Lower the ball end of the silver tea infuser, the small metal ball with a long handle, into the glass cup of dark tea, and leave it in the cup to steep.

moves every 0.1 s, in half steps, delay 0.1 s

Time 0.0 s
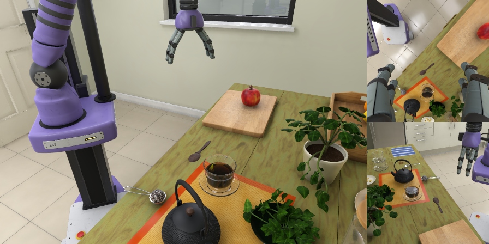C531 R505562464500600500597500525126t518426647i518574647m482574647r482426647e423484459

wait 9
R498500499
R495504494500498500500t500506500i500494500m500494500r500506500
R489508484500494500500t500512500i500489500m500489500r500511500
R479516469498490499500t500511500i500489500m500489500r500511500
R471524453498486499500t500509499i500490499m500490499r500510499
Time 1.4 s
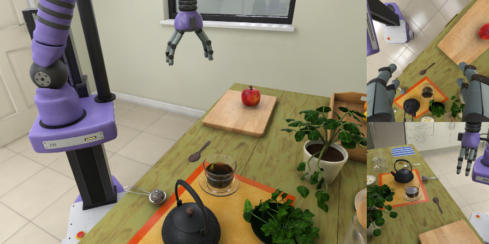C531 R504563463500600500596500527118t518433647i518567647m482567647r482433647e422484458

R459532436498482499500t500506500i500489500m500489500r500511500
R452540425497478498500t500505500i500489500m500489500r500511500
R447542421497476498500t500505500i500488500m500488500r500512500
R448544420498476499500t500507500i500489497m500489497r500511497
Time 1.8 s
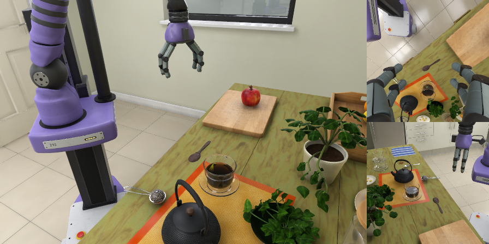C531 R494571447502600498591499542092t518444647i518552647m482552647r482448647e414481454

R448546420498476499500t500508500i500489492m500489492r500511492
R448548420497476498500t500508500i500487486m500487486r500513486
R448548420496476499500t500509497i500488487m500488487r500512487
R450548421496476499500t500509493i500489492m500489492r500511492
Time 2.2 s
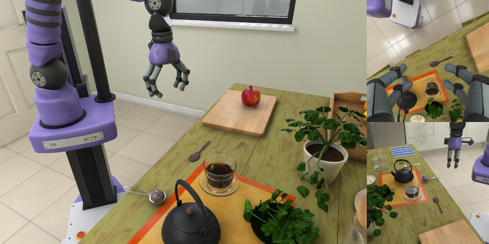C531 R484580431504600498583498556068t518452647i518537639m482537639r482463639e410480451

R450550421497476498500t500509490i500497497m500497497r500503497
R450552424497474498500t500511487i500497499m500497499r500503499
R450556424496474499500t500511491i500497500m500497500r500503500
R452558425496476499500t500508495
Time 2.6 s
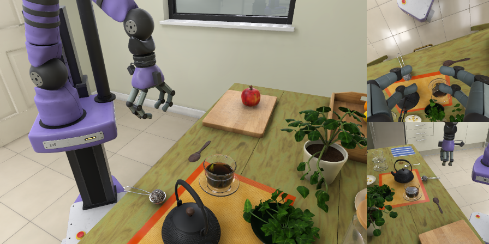C531 R473591414506600496571499571046t518466636i518528631m482528631r482472631e409480446

R453560426497476498500t500501502i500497499m500497499r500503499
R455562430497478498500t500502501i500488495m500488495r500512495
R457568434498482499500t500498499i500499500m500499500r500501500
R462572441498486499500t500503497
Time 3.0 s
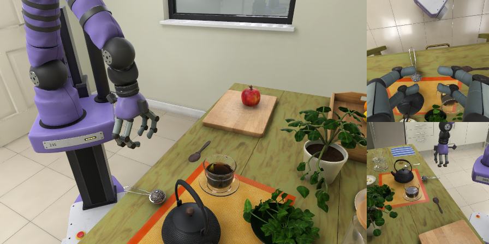C531 R463605398508600495557499582034t518472633i518522629m482522629r482478629e413483437

R470568457497490500500t500502498r500494502e529528449
R481558473497494500500i500503501m500503501r500497501e529526459
R491542486t500501500e520520470
R495526494e512514481
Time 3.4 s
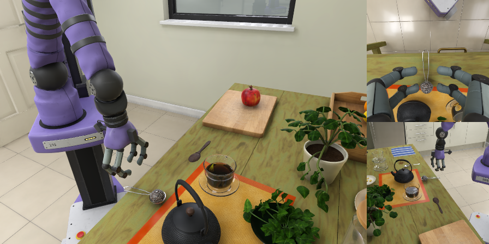C531 R457620388508600495550500587033t518474630i518524631m482524631r482475630e419489425

R500512500e505506494
Re503502500
hold
hold
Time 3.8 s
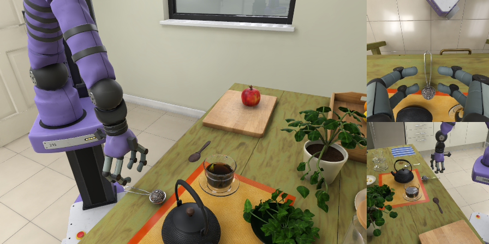C531 R456623387508600495550500587034t518475630i518525631m482525631r482475631e420491422

hold
R500512500t500501500
R497528500t500503500i500496499m500496499r500504499
R497544500500502500500t500501500i500499500m500499500r500501500
R499552502t500502500i500497499m500497499r500503499
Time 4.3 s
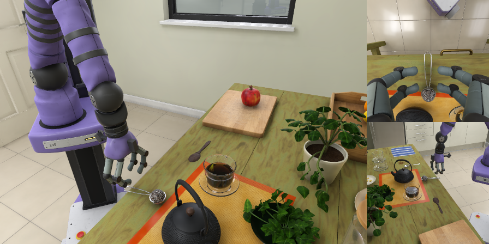C531 R456626387508600495550500587032t518476630i518524631m482524631r482476631e422492421

R499550502t500499500i500501500m500501500r500499500
R499542502
R500530500t500499500
R500520500
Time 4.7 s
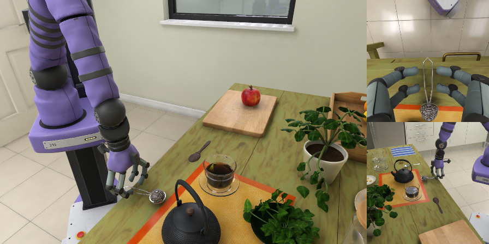C531 R456637387508600495551500586031t518476630i518523630m482523630r482477630e427498414

R500510500
hold
hold
Rt500503500i500498500m500498500r500502500
Rt500505500i500495500m500495500r500505500
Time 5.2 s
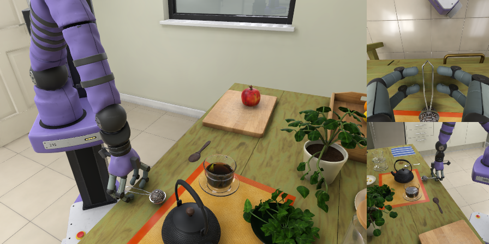C531 R456640387508600495551500586031t518476630i518524630m482524630r482476630e428500412

Rt500505500
Ri500495500m500495500r500505500
Rt500502500i500496500m500496500r500505500
Rt500502500i500496500m500496500r500504500
